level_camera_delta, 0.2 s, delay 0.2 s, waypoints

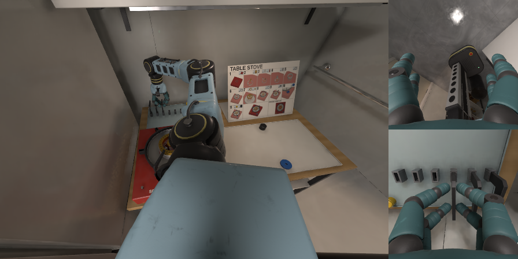R -192 473 641, 0 100 0, -99 0 -17, 8, tips 19 -12 131, 19 12 131, -19 12 131, -19 -11 131. L -160 262 -522, 4 100 -7, -76 8 65, 112, tips 19 66 131, 19 -66 131, -19 -66 131, -19 66 131. Base. Head -83 48. Camera 1395, 0 74 67, 100 0 0

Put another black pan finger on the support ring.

R501501500500500500493t500511496i500485494m500485494r500516494 L501500500500500500500 B500500500 E502500
